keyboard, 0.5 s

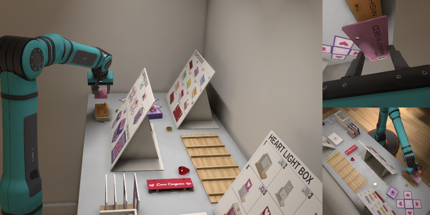R -261 607 1773, -8 82 57, -99 0 -14, 57. Base. Camera 727, 1 36 93, 100 -3 0

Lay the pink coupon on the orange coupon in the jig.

> a1 f34 x12
